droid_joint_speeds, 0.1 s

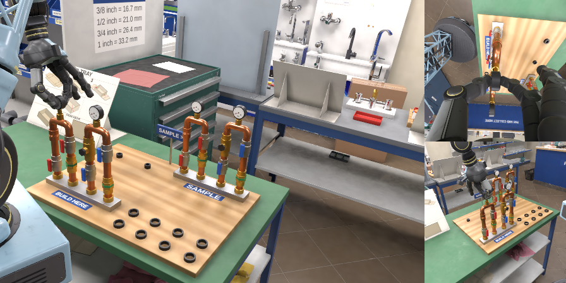R joints -36 35 33 99 -33 71 64, 420 495 316, 10 -33 -94, 95 33 -1, 11, tips 0 -18 175, 30 95 177, 0 16 178, -30 95 176. Torso joints 594. Base. Camera -1 -558 718, 65 63 -42, 72 -69 9

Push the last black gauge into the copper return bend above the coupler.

[-0.01, 0.02, -0.01, 0.00, -0.01, -0.02, 0.01, 1.00, 0.000, 0.000, 0.000, 0.000, 0.000, 0.000, 0.000, 0.000, 0.000, 0.000, 0.000, 0.000, 0.000, 0.000, 0.000, 0.00]
